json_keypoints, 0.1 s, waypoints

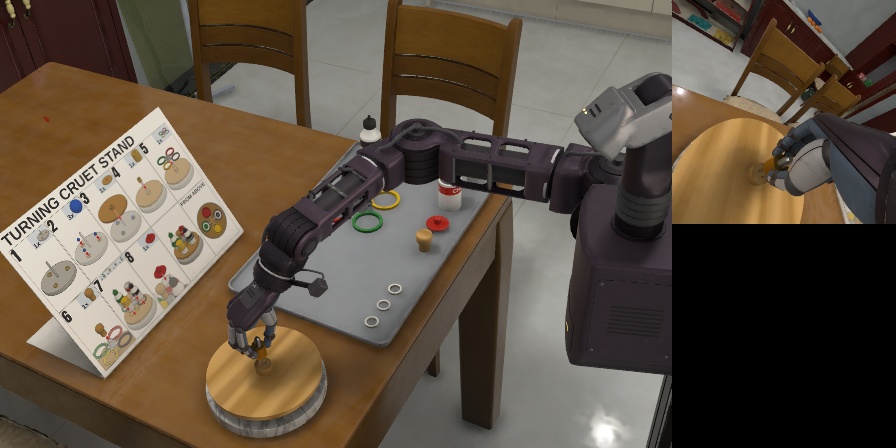R 594 63 895, 0 0 -100, 72 69 0, 14, tips 13 24 104, 20 51 106, 5 51 106, -8 36 47, -18 35 43. Base. Camera 196 894 1901, 22 -73 -65, -97 -21 -9
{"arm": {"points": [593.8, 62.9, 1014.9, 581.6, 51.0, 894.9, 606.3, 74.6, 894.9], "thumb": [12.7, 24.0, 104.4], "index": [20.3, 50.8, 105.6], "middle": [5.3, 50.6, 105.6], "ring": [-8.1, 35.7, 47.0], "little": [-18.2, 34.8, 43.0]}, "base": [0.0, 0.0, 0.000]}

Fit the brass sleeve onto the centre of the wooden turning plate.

{"arm": {"points": [593.5, 63.2, 994.9, 586.5, 55.6, 874.9, 601.3, 70.0, 874.9], "thumb": [13.6, 36.1, 101.3], "index": [18.5, 41.7, 102.5], "middle": [5.0, 47.1, 103.7], "ring": [-8.2, 35.8, 46.8], "little": [-17.7, 34.0, 43.7]}, "base": [-0.1, 0.1, 0.000]}
